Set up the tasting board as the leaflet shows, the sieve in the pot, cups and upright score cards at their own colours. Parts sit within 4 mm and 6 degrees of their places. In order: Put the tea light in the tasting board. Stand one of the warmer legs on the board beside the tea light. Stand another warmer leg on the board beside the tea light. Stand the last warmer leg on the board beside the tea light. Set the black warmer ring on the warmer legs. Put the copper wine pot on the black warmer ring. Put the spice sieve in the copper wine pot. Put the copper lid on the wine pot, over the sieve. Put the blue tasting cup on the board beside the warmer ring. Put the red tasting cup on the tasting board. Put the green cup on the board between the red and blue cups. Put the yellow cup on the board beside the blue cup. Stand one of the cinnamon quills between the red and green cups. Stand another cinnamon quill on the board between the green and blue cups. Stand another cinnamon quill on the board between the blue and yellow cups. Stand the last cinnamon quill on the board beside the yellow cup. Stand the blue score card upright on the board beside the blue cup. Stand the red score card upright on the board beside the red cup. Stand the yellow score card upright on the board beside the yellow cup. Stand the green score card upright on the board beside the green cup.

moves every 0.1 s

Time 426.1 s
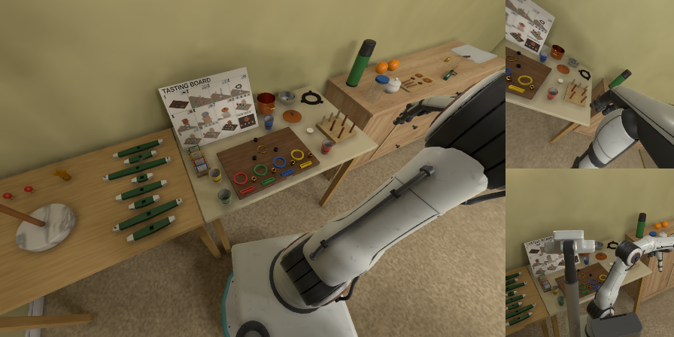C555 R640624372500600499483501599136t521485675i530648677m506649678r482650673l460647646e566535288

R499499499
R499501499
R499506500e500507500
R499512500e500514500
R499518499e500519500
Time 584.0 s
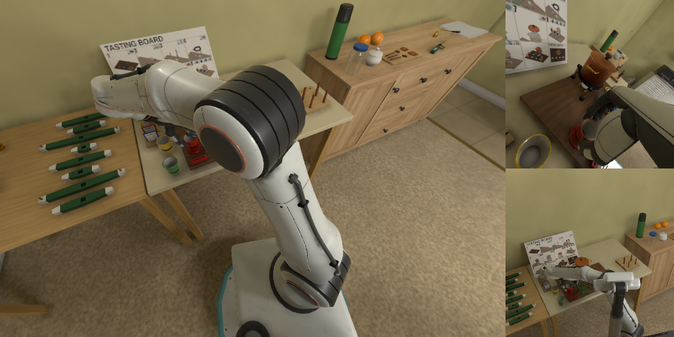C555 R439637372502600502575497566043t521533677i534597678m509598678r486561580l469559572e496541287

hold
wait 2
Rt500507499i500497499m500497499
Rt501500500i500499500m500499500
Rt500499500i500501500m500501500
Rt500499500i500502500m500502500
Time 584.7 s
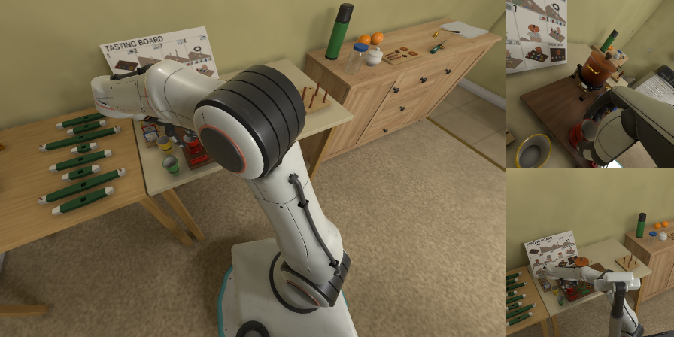C555 R439637372502600502575497566046t521531677i534598678m509599678r486561580l469559572e496541287

Rt500499500i500503500m500503500
Rt500498500i500503500m500503500
Rt500493500i500509500m500508500r500499502l500500503
Rt500494500r500497509l500499505
Ri500505500r500499507l501496506
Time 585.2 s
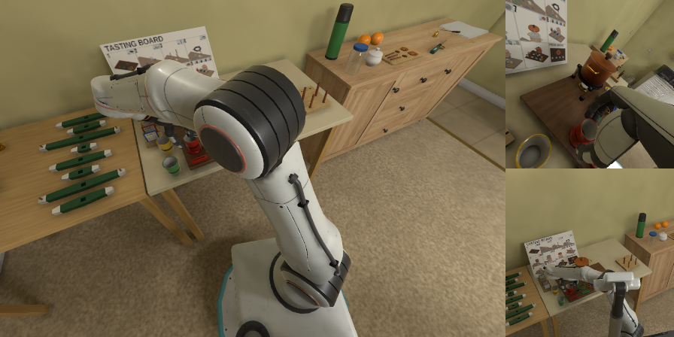C555 R439637372502600502575497566062t521525677i534608678m509608678r486558586l469558577e496541287

Rt500499500r500499503l501498506
Rr500500503l500500504
Rl500501504
R501495499r500500503
R501486499r500500503
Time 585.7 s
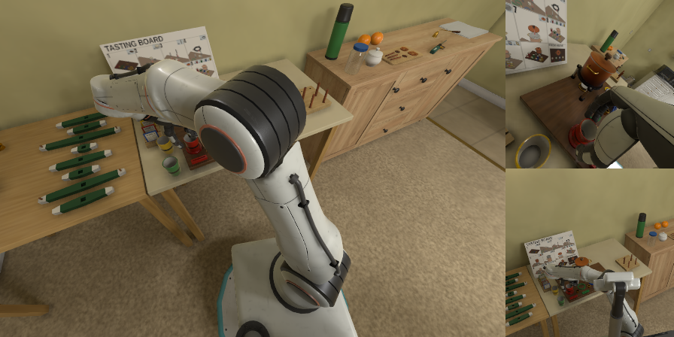C555 R439636372502600502575497566063t521524677i534608678m509608678r486558590l469557583e496541287

R499476495500501501500t500499500i500502500m500502500l501499501
R495468488500503501500r500499502
R488471478500507500500r500499502l501499501
R481482467499510500500
R477495460498512500500
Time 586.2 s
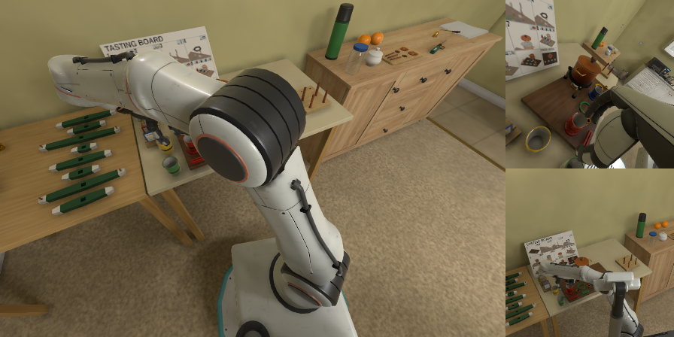C555 R434623363500600502581498559065t521524677i534610678m509610678r486557594l470555585e496540284

R477505459498512500500
R481514466498510500500
R488522478499507500500
R495522489
R499516495498501501500
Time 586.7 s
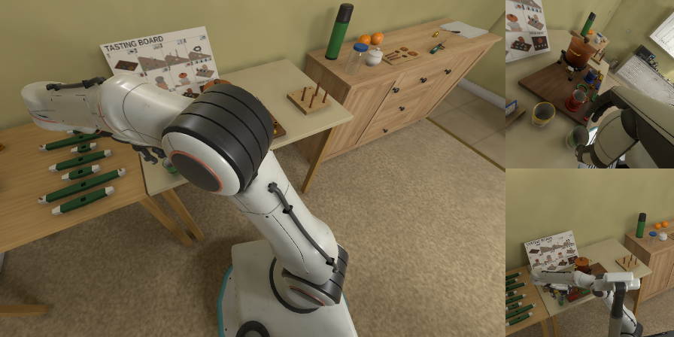C555 R425631348501600501589499545065t521523677i534610678m509610678r486557594l470555585e488544283

R501509499
R501504500
R501501499500500500500
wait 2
R501499500
hold
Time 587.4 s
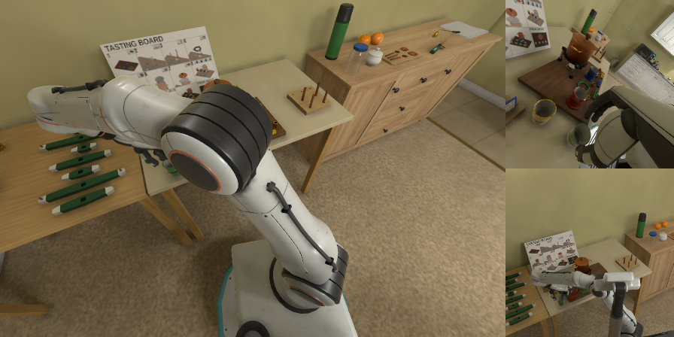C555 R425633348500600500589500545065t521523677i534610678m509610678r486557594l470555585e488544283

R501505500
R501514500
R501519499500500499500
R501516499
R501510499
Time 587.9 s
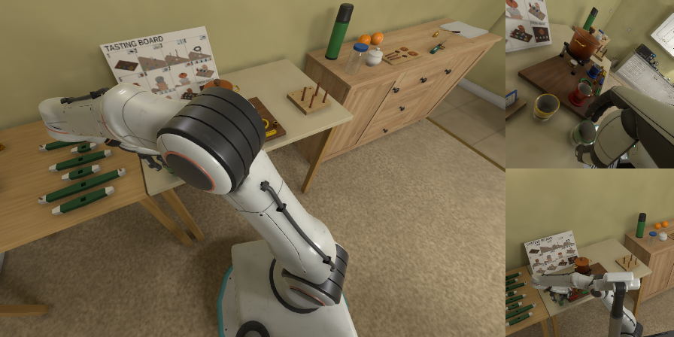C555 R425640348501600500589499545065t521523677i534610678m509610678r486557594l470555585e486546284

R501506500
hold
R501500499
R501499499t500504500i500497500m500497500
Rt500506500i500494500m500495500
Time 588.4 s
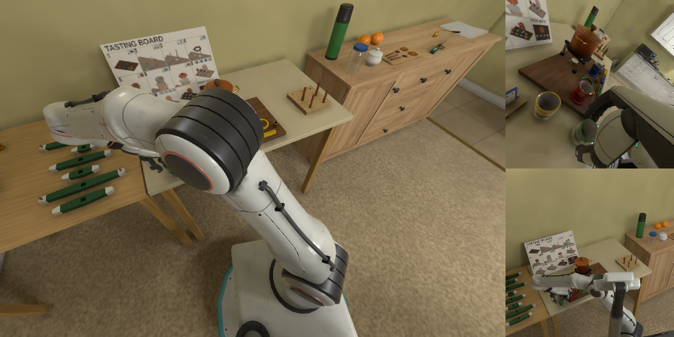C555 R425642348501600500589499545064t521524677i534610678m509609678r486557594l470555585e485546284

Ri500494500m500495500
Rt500505500i500494500m500495500
Rt500504500i500494500m500495500
Rt500504500i500494500m500495500
Rt500505500i500494500m500495500
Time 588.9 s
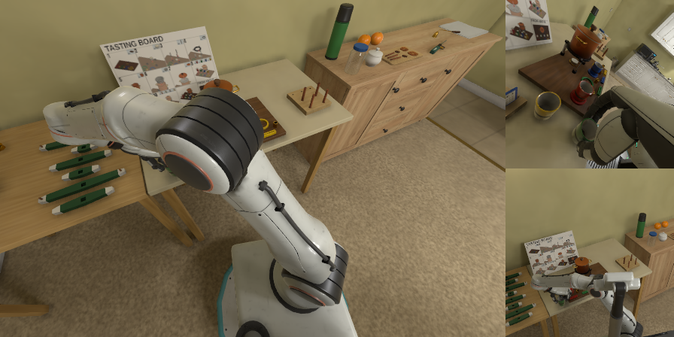C555 R425642348501600500589499545047t521532677i534599678m509601678r486557594l470555585e485546284

Rt500500499i500494500m500495500
Ri500499500m500495500
Rt500505499i499497499m500499499
Rt501512499i499496499m500499499r500500497l500500497
Rt501517497i499494498m500497498r500500496l501500496
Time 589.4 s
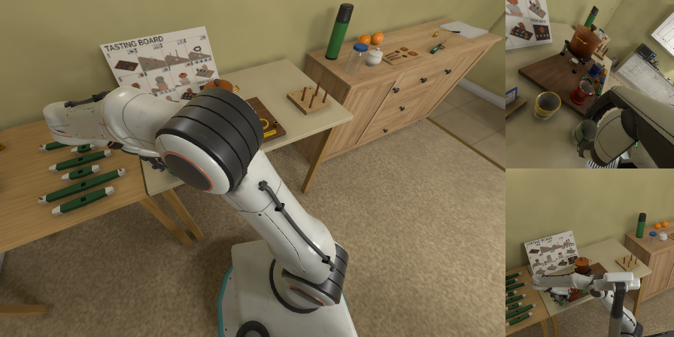C555 R425642348501600500589499545044t521532677i534597678m509598678r486557593l470555584e485546284

Ri499493498m500495498r500500496
Ri499492498m500494498r500500496l501501496
Rr500500496
Rr500501496l501501497
Rr500501496l500501497
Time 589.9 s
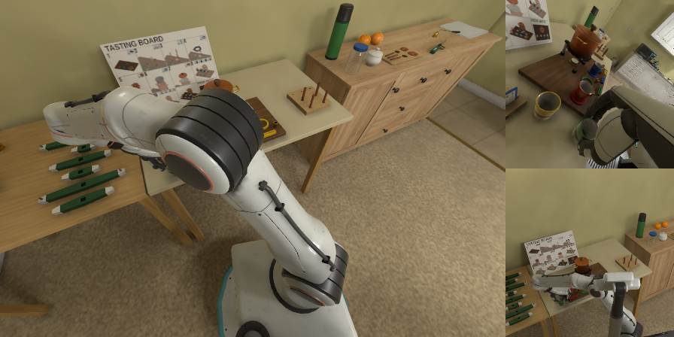C555 R425642348501600500589499545042t521534676i534597678m509598678r486557586l470557578e485546284

R501497500
R501490500r499501496l500501497
R502479500
R504467502500501500500r499501497l500501497
R507458506500503500500
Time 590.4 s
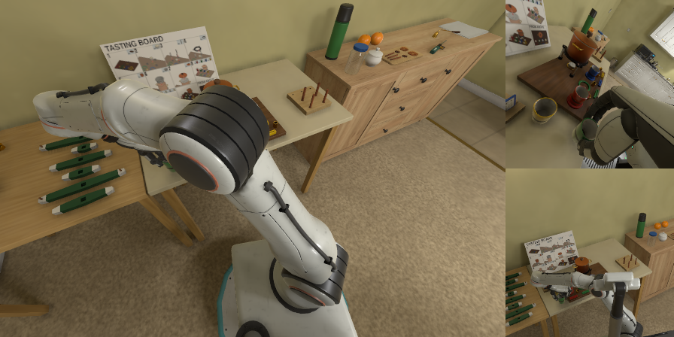C555 R426636348501600500589499545042t521534676i534597678m509598678r486558581l470558574e487544284

R514456512500505500500r500502499l500501499
R521460518500508500500
R527469525500511500500t501513498r500502499
R532478531500513500500
R536488534500514499500
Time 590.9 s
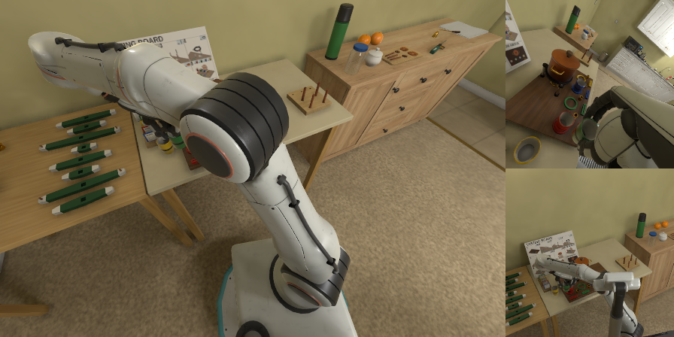C555 R435616358500600501595500531042t521534677i534597678m509598678r486561580l469559572e493543287

R538495535500515499500
R538501535500515499500
R537506534500515499500
R533517530500513499500
R528527525500511499500
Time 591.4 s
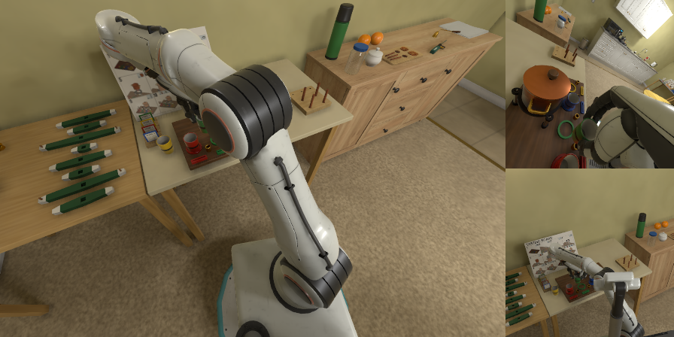C555 R457617378501600499600499501042t521534677i534597678m509598678r486561579l469559572e495547299

R519532517501507500500
R510530508501503500500
R505521502501501500500
R502513500
R501506499
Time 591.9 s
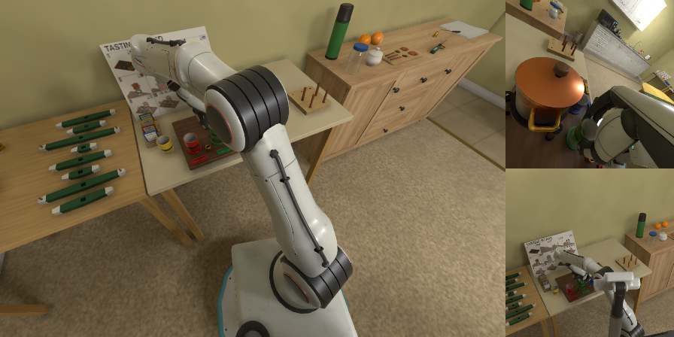C555 R462632383501600499600499494042t521534677i534597678m509598678r486561579l469559572e495549303

R501502499
R501500499
hold
hold
R500503499501501499500
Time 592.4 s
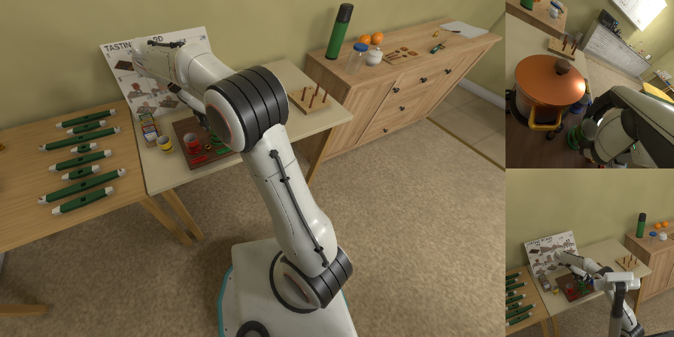C555 R462633383501600500600499494042t521534677i534597678m509598678r486561579l469559572e495549303

R500507499
R500508499501500499500
R501505499
R501503499
R501501499
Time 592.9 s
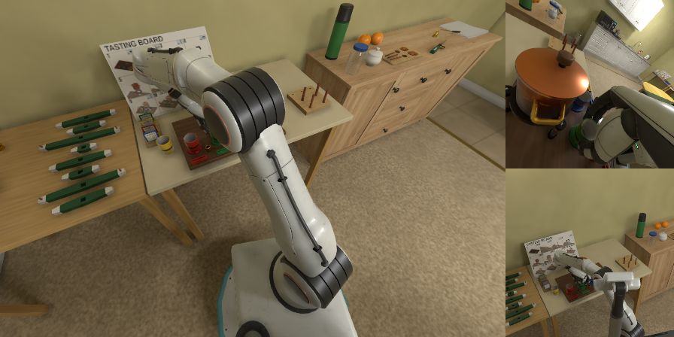C555 R462637383502600501600498494042t521534677i534597678m509598678r486561579l469559572e493550304

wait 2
Rt501510498i499494499m500496499
Rt500503500i500498500m500498500
Rt500499500i500501500m500501500
Rt500499500i500501500m500501500
Rt500499500i500502500m500502500
Rt500498500i500502500m500502500
Rt500495500i500507500m500506500r500499502l500499502
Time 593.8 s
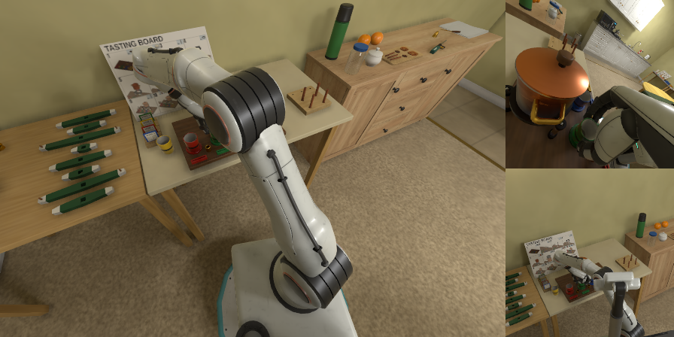C555 R462637383502600501600498494049t521531677i534600678m509601678r486561580l469559572e493550304

Rt500493500i500509500m500508500r500496505
Rr500498508l501497507
Ri499502500r500499505l501499504
Rr500500503l501498507
Rr500500503l501499506
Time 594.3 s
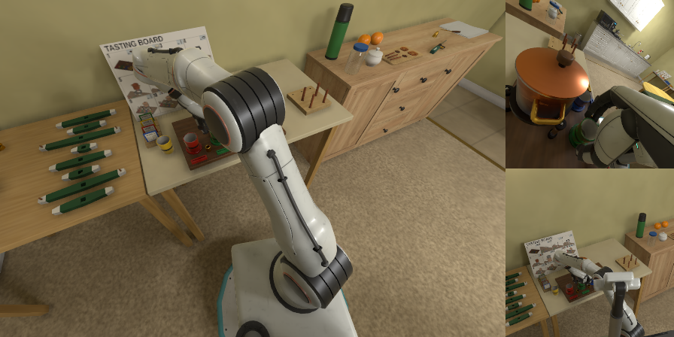C555 R462637383502600501600498494062t521524677i533608679m509608678r486558588l469556581e493550304

R501498499r500500503l501498504
R501489499r500500503l500500502
R498478499500499500500t501499500i500502500m500502500r500500503l500500501
R487469497500495500500r500500503
R473468494500492500500
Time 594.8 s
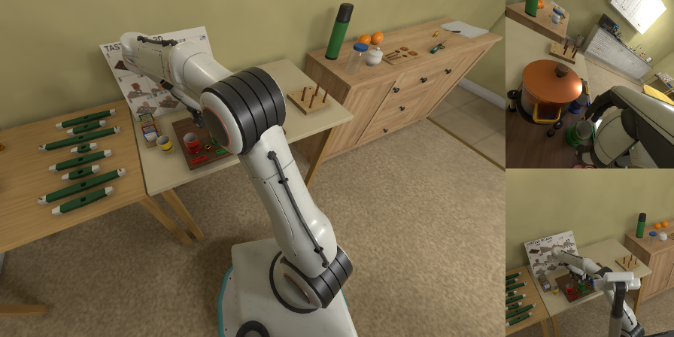C555 R458627383502600501600498498065t522524677i533610679m509610678r486557593l469555584e493549302

R459478491500488500500
R450491489499484500500
R446498488499483500500
R447499489500483501500
R446500489500483502500
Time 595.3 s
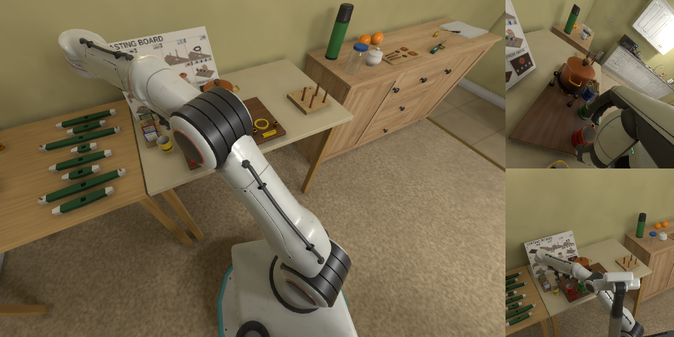C555 R430622377503600500596497527065t522523677i533610679m509610678r486557593l469555584e482556300

R448503489500484502500
R458514491500487501500
R469523493501490501500
R483523496501494502500
R494516498
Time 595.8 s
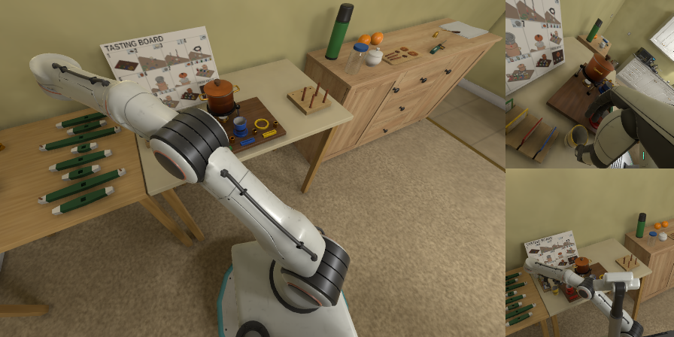C555 R413631374502600501590498544065t522523677i533610679m509610678r486557593l469555584e472564299

R500509500
R501504500
hold
hold
hold
R500508499
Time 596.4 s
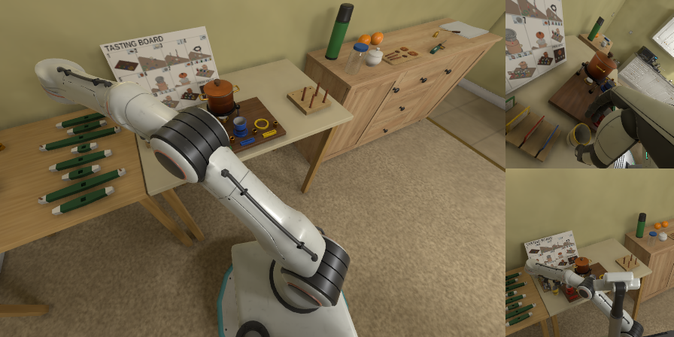C555 R413634374501600501590499544065t522523677i533610679m509610678r486557593l469555584e472564299

R500517499499499501500
R501519499
R502513499
R501507499
R501503499
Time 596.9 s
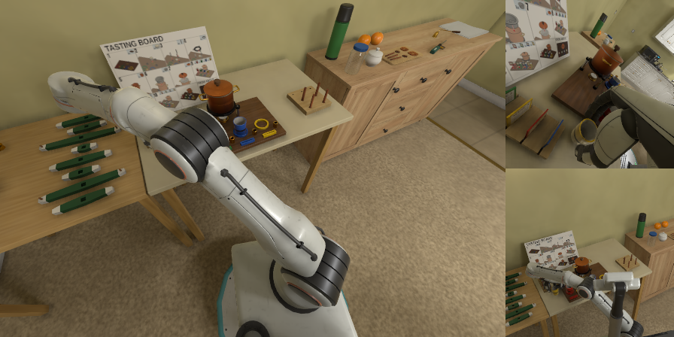C555 R412641374500600500589500545065t522523677i533610679m509610678r486557593l469555584e472564299

hold
R501499499
hold
Rt500506500i500494500m500495500
hold
Rt500506500i500494500m500495500
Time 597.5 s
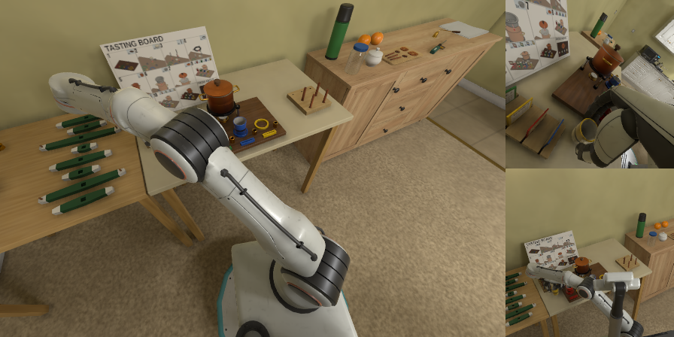C555 R412642374500600500589500545056t522528677i533605679m509606678r486557593l469555584e472564299

Rt500505500i500494500m500495500
Rt499505500i500493500m500495500
Rt499505500i500493500m500495500
Rt500500499i500498500m500495500
Ri500499499m500495500
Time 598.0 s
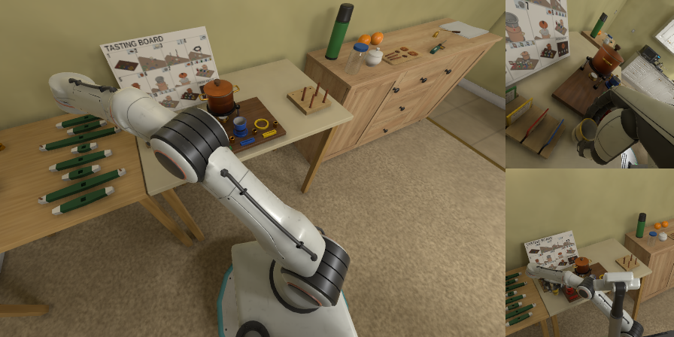C555 R412642374500600500589500545046t521531677i534598679m509599678r486557593l469555584e472564299

Rt501504499i500496499m500499499
Rt500511499i500494499m500499499r500500498l501501498
R501499499t501516498i499492499m500497499r500500496l501501496
Rt501516497i499491498m500495498r500500496
Rt501514497r500500496l501501496
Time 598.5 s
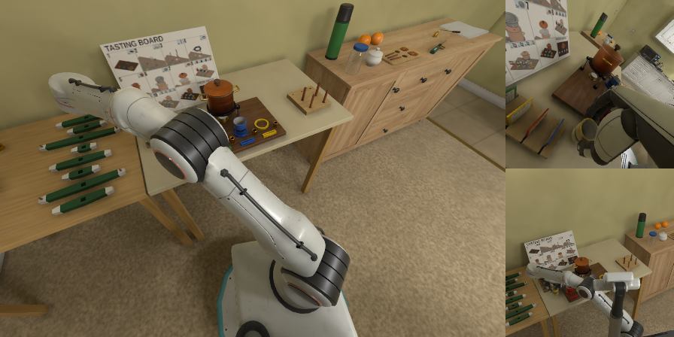C555 R412642374500600500589500545043t521533677i534598679m509598678r486558590l470556581e472564299

Rr500500496l501501497
Rr499501496l501501497
Rr499501496l500501497
hold
R501493499r500501496l500501497
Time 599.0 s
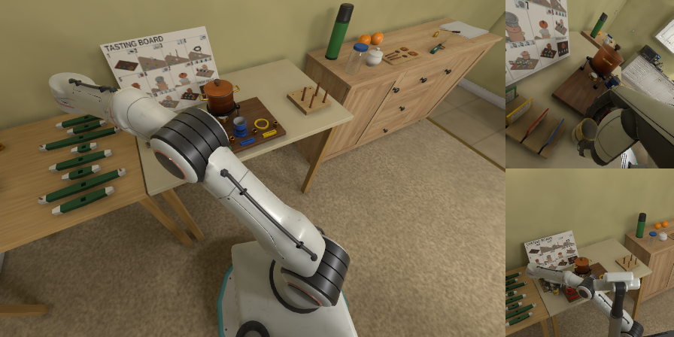C555 R412642374500600500589500545043t521533677i534597678m509598677r486558584l470558576e472564299

R501483499
R502471500r500501497l500501497
R504460501
R508453502500499500500r499502498
R512450503500497500500
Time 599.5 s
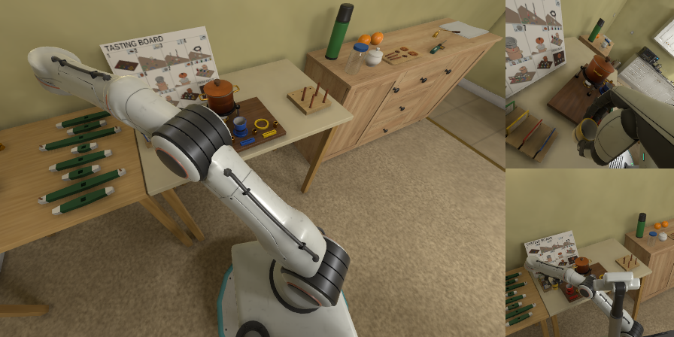C555 R413628374500600500589500545043t521533677i534597678m509598677r486559580l469559572e474561298

R518450505500496500500
R524452507500495499500
R530458509500493499500
R536463511500492500500
R541470512500491500500
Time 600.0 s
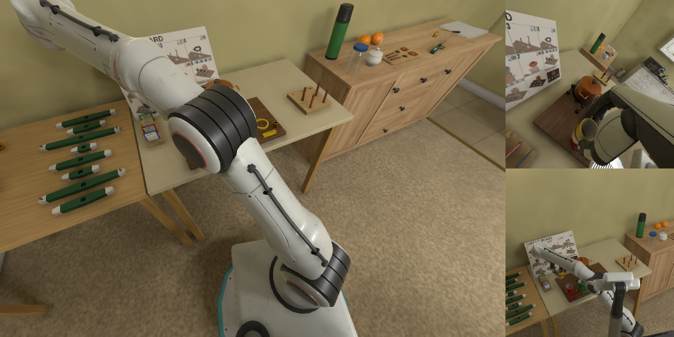C555 R427601379500600500583500556043t521533677i534597678m509598677r485560579l469559572e485550295

R545476513500490500500
R548483515501489500500
R550488516501489499500
R550493515501489499500t502514498r500501500
R550497516501489500500
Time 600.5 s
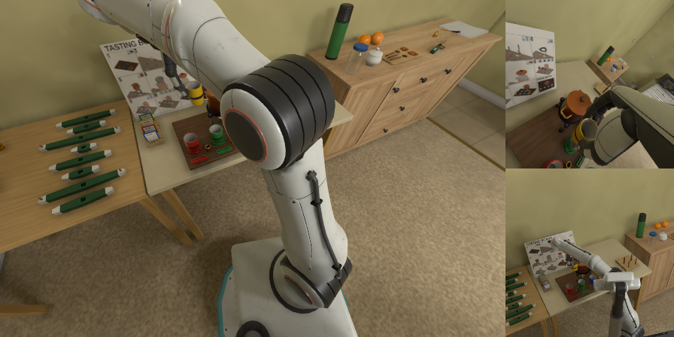C555 R453593388501600499569500572043t521533677i534597678m509598677r485561579l469559572e505538287

R551499516501489500500
R551501516501488500500
R550503515501489500500
R551506516502489500500
R549512516502489500500
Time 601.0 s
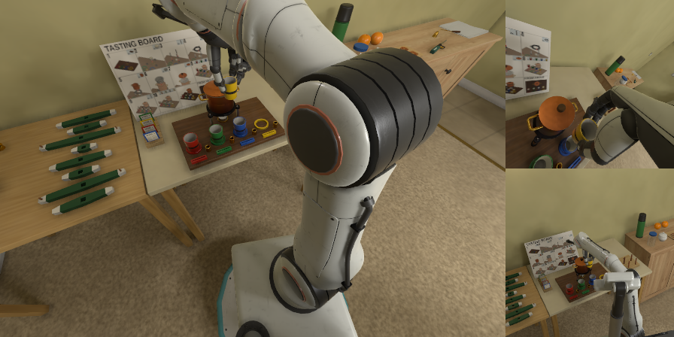C555 R480596397500600499551501586043t521533677i534597678m509598677r486561579l469559572e521532278

R547518515502490500500
R543526513501491500500
R537533511501492500500
R529540510502494499500
R522546507502495500500
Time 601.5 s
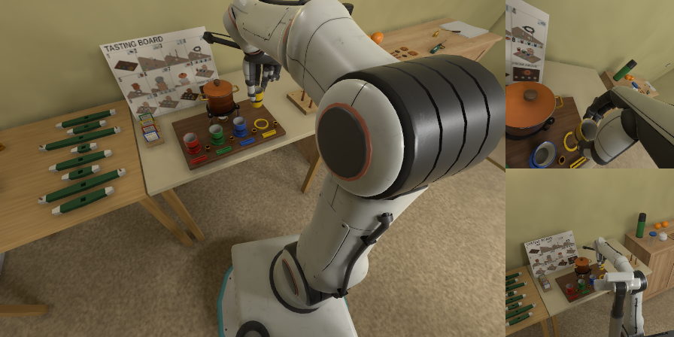C555 R501612404500600499535501594043t521533677i534597678m509598677r486561579l469559572e526531275

R514546504501497500500
R508540502501499500500
R503531500
R501522499
R500513499
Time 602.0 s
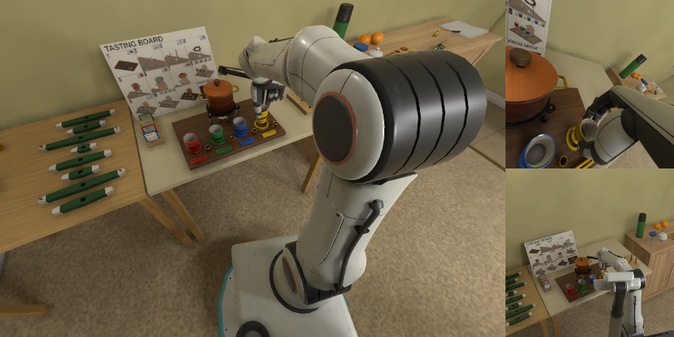C555 R506631405500600499532501595043t521533677i534597678m509598677r486561579l469559572e526532279

R500505500
R500502500
hold
hold
hold
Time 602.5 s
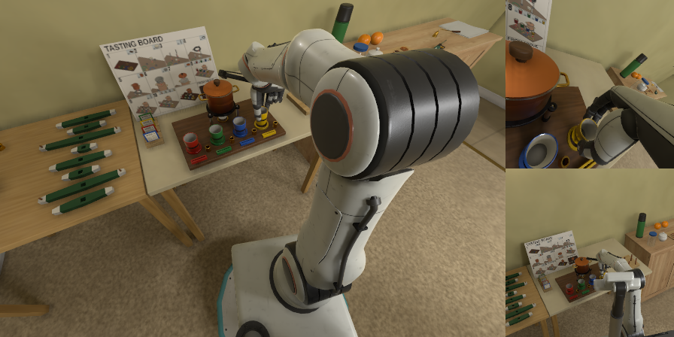C555 R505633406500600500532500595043t521533677i534597678m509598677r486561579l469559572e525532279

R502503497501500499500
R502507496
R502508497
R501505499
R501503499t503515497i498491498m500496499
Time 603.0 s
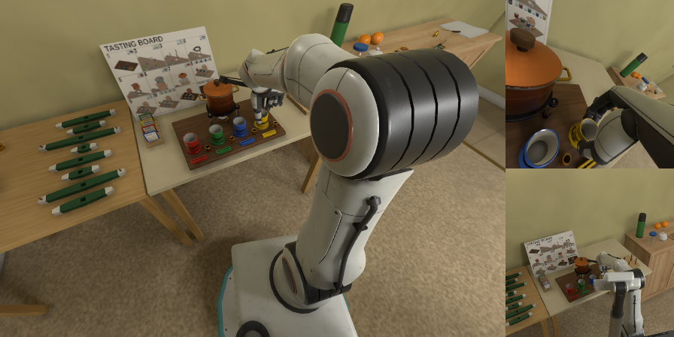C555 R506637405501600500532499595043t521533677i534597678m509598677r486561579l469559572e525532280

R501501499
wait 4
R500500500
hold
R500500499
hold
Rt501514497
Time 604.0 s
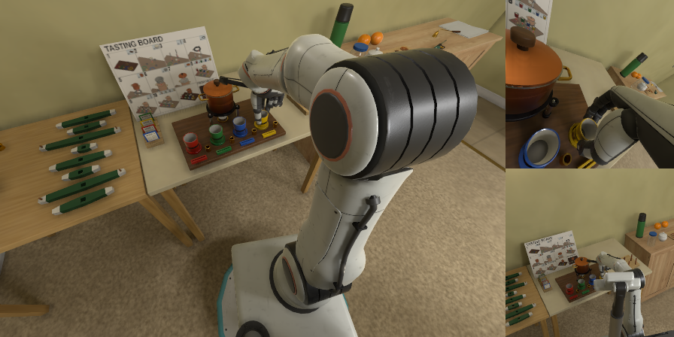C555 R506637405501600500532499595043t522533677i534598678m509598677r486561579l469559572e525532280

hold
Rt500507499i499495499m500498500
Rt501500500i500499500m500499500
Rt501499500i500501500m500501500
Rt501499500i500502500m500502500
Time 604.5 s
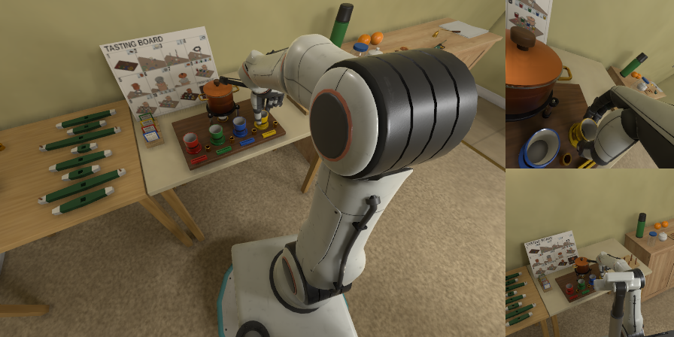C555 R506637405501600500532499595046t522532677i534599679m509599678r486561579l469559572e525532280

Rt500498500i500502500m500503500
Rt500497500i500502500m500503500
Rt500493500i500508500m500508500r500497504l501498504
Rr501496505l500498504
Rr500500507l501497508
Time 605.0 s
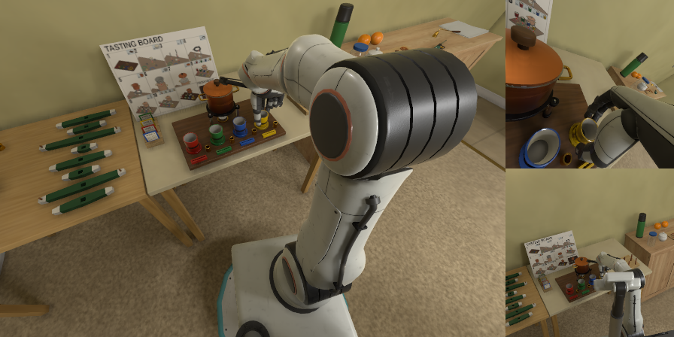C555 R506637405501600500532499595060t522525677i534607679m509607678r486558583l469558575e525532280

Rr500499505l500499505
Rl500500504
Rr500500503l501500502
R500495499t499501500i500500499r500500503l501500502
R500487499r500500503l501500502
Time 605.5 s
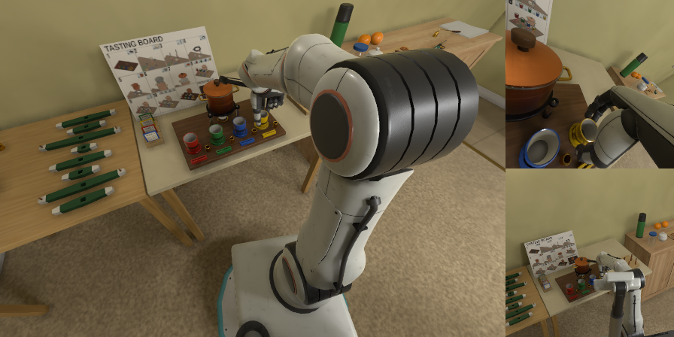C555 R506637405501600500532499595063t522524677i534608678m509608678r486558590l469556582e525532279

R501482499r500500503l500500502
R501484499r500500503
R501490500l501499501
R500494500
hold
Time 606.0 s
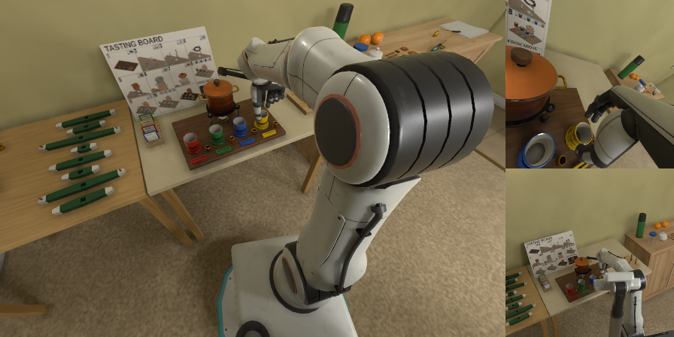C555 R506630405501600501532499595062t521525677i534608678m509608678r486557594l470555584e526532277

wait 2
Rt500499500i499502501m500499499
R501499499t500490501i497512502m498485493
Rt500476501i494523502m498465471
Rt501471500i491532498m499458444
Rt501472498i492522498m501476447
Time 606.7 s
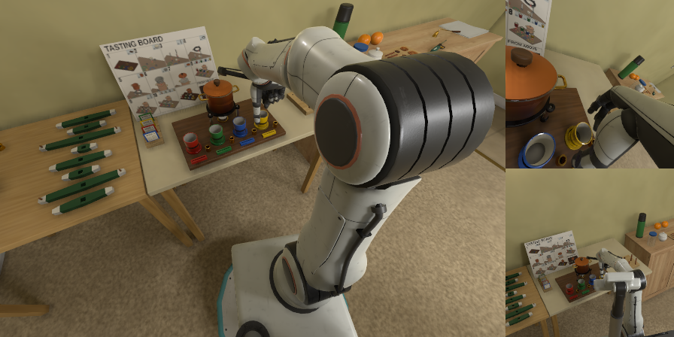C555 R506630405501600500532499595078t521502678i527634680m507570643r486557594l470555584e526532277

Rt500482497i497511498m501492465
Ri498506498m501499486
Rm500499493
hold
Ri499501500
